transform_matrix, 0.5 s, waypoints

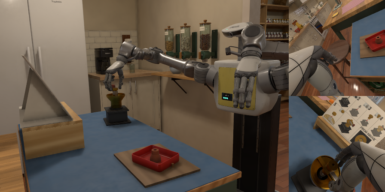R 583 -458 190, 0 0 -100, 100 1 0, 49, tips 13 20 134, 26 85 136, 6 85 136, -11 43 71. L 558 271 212, 0 0 -100, -94 -35 0, 104, tips 9 10 133, 25 -112 135, 6 -113 135, -11 -113 131. Base. Camera 1325 688 390, -63 -76 -18, -77 64 -4
right matrix: -0.009 1.000 -0.002 0.583 1.000 0.009 0.001 -0.458 0.001 -0.002 -1.000 0.190; gripper: 0.049; thumb: 0.013 0.020 0.134; index: 0.026 0.085 0.136; middle: 0.006 0.085 0.136; ring: -0.011 0.043 0.071
left matrix: 0.351 -0.936 0.000 0.558 -0.936 -0.351 0.001 0.271 -0.001 0.000 -1.000 0.212; gripper: 0.104; thumb: 0.009 0.010 0.133; index: 0.025 -0.112 0.135; middle: 0.006 -0.113 0.135; ring: -0.011 -0.113 0.131
base: 0.000 0.000 0.000

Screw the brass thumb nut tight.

right matrix: -0.004 1.000 -0.004 0.595 1.000 0.004 -0.001 -0.442 -0.001 -0.004 -1.000 0.190; gripper: 0.045; thumb: 0.014 0.019 0.134; index: 0.026 0.082 0.136; middle: 0.007 0.082 0.135
left matrix: 0.351 -0.936 0.001 0.560 -0.936 -0.351 -0.001 0.271 0.002 -0.001 -1.000 0.211
